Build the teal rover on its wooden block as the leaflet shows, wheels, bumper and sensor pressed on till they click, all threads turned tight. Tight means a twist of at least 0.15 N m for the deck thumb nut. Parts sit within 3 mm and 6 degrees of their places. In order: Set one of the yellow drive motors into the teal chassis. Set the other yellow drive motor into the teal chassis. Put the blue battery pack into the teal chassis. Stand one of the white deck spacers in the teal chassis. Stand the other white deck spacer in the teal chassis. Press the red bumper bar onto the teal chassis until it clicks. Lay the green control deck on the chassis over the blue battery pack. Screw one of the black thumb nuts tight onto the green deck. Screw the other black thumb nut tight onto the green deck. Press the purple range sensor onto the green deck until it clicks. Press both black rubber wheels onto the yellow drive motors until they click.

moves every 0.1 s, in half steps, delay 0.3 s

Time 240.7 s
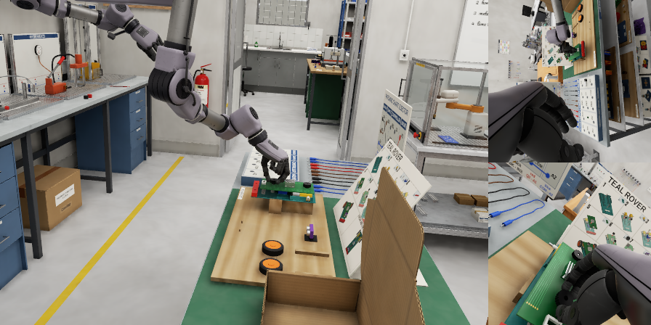C518 R529619576500600501596500473018t515529624i522563625m505560625r488543555l472540551e454540528 L412539683538576552428489569024t515473624i522434625m505433625r489460566l473462559e309485641

R498500501498572501500
R498500501498572501500
R498500501500570500500
R498500501501572502500
R498500501500570503500
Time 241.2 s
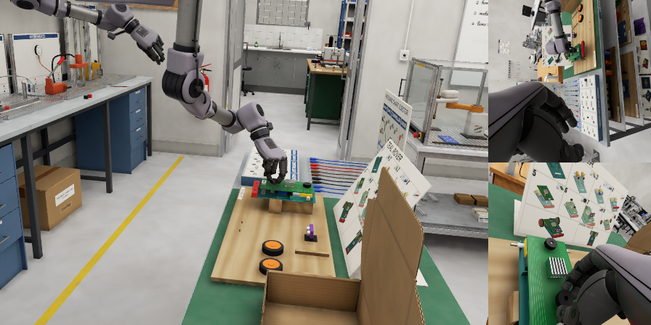C518 R529619576500600500565500424018t515529624i522563625m505560625r488543555l472540551e460540540 L412539683538576552428489569024t515473624i522434625m505433625r489460566l473462559e309485641

R500500503500570503500
R500500503500570503500
R500500503500572503500
R500500503500568503500t502512497i499493498m500495498
R501498502501540502500t501504499i500498499m500498499
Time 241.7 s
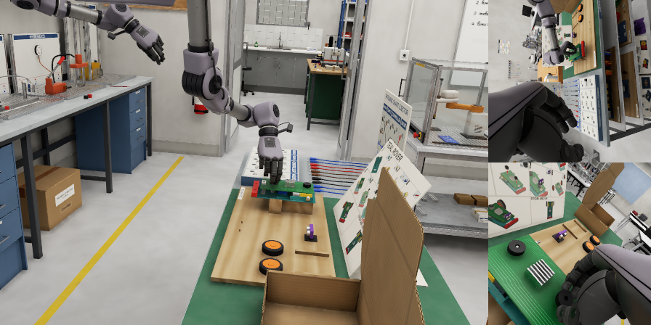C518 R528619576501600500502500400018t515529624i522563625m505560625r488543555l472540551e474539552 L412539683538576552428489569024t515473624i522434625m505433625r489460566l473462559e309485641

R501498502501510502500t500499500i500501500m500501500
R503492500500486500500
R504486502500466500500t500499500
R503488500500436500500i500501500m500500499
R501494502500408500500t500497500i500503500m500502500
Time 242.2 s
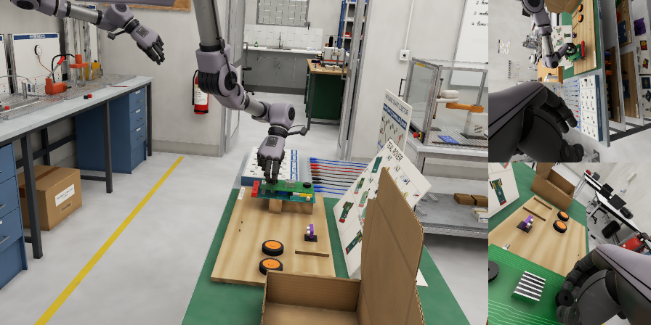C518 R528618576500600500467500406021t515527624i522565625m505562625r488543555l472540551e480538553 L412539683538577552428489569024t515473624i522434625m505433625r489460566l473462559e309485641

R497498500500396500500t500498500m500503500
R497500500500390500500t500499500m500504500r500499503l500499502
R497500500502390499500i500501500m500504500r500497506l501498505
R497500500502390499500r500497506l501497506
R497500500500392497500r500499506l500498505
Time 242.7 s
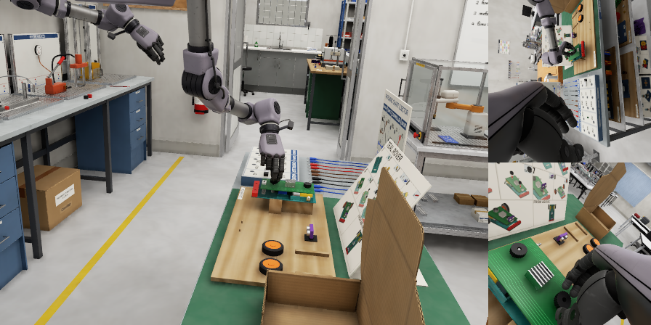C518 R529616577499600500535500406026t515525624i522567625m505565625r488543555l472540551e464540545 L412539683538577552428489569024t515473624i522434625m505433625r489460566l473462559e309485641

R499500498500394497500r500500505l500500504
R499500498502392499500l500500502
R499500498503392500500
R499500498503392500500l500500501
R499500498503396500500
